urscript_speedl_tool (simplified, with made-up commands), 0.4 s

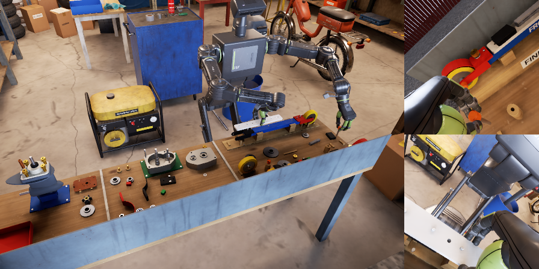R 326 928 1252, 0 100 1, -37 -1 93, 37, tips 14 19 124, 24 71 125, 6 71 125, -10 43 56, -22 42 51. L 763 933 1205, 0 100 0, -35 0 94, 8, tips 15 -34 124, 25 -58 126, 6 -57 125, -11 -43 56, -22 -42 51. Base. Camera 1089, 1 64 77, 100 -1 0

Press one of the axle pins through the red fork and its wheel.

right: speedl(in_tool([-0.006, 0.000, 0.000, 0.00, 0.01, 0.00]), a=5)
right: rq_move(197)
right: set_thumb([0.000, 0.000, 0.000])
right: set_index([0.000, 0.000, 0.000])
right: set_middle([0.000, 0.000, 0.000])
right: set_ring([0.000, 0.000, 0.000])
right: set_little([0.000, 0.000, 0.000])
left: speedl(in_tool([-0.006, 0.000, 0.002, 0.00, 0.01, 0.00]), a=5)
left: rq_move(255)
left: set_thumb([0.000, 0.000, 0.000])
left: set_index([0.000, 0.000, 0.000])
left: set_middle([0.000, 0.000, 0.000])
left: set_ring([0.000, 0.000, 0.000])
left: set_little([0.000, 0.000, 0.000])
set_base([-0.053, 0.231, -0.008])
